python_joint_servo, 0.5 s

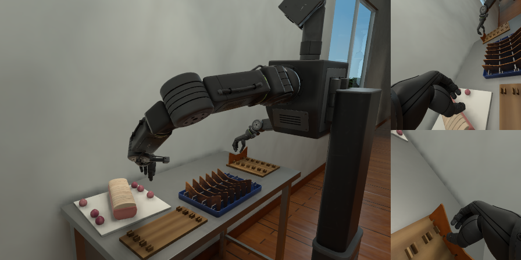R joints 26 49 -36 68 76 -34 -27, 568 -388 93, 10 4 -99, 94 32 10, 16, tips 13 25 105, 18 53 105, 4 54 105, -10 54 102, -24 55 92. L joints 61 88 -97 101 153 -23 -89, 433 370 195, 18 -18 -97, -69 68 -26, 16, tips 13 -25 105, 18 -54 105, 4 -54 105, -11 -54 102, -24 -55 92. Torso joints 921. Base. Camera -287 906 572, 67 -71 -23, -73 -69 2
right.servo_j([0.450, 0.863, -0.620, 1.185, 1.323, -0.600, -0.465])
right.gripper.move(0.016)
right.move_thumb(0.013, 0.025, 0.105)
right.move_index(0.018, 0.053, 0.105)
right.move_middle(0.004, 0.054, 0.105)
right.move_ring(-0.010, 0.054, 0.102)
right.move_little(-0.024, 0.055, 0.092)
left.servo_j([1.073, 1.532, -1.688, 1.765, 2.674, -0.405, -1.561])
left.gripper.move(0.016)
left.move_thumb(0.013, -0.025, 0.105)
left.move_index(0.018, -0.054, 0.105)
left.move_middle(0.004, -0.054, 0.105)
left.move_ring(-0.011, -0.054, 0.102)
left.move_little(-0.024, -0.055, 0.092)
torso.move(0.921)
base.move(0.000, 0.000, 0.000)

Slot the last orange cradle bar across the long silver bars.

right.servo_j([0.515, 0.809, -0.611, 1.026, 1.252, -0.568, -0.389])
right.gripper.move(0.017)
right.move_middle(0.004, 0.053, 0.105)
right.move_little(-0.023, 0.055, 0.092)
left.servo_j([1.073, 1.533, -1.688, 1.766, 2.675, -0.405, -1.562])
left.move_index(0.018, -0.053, 0.105)
left.move_middle(0.004, -0.053, 0.105)
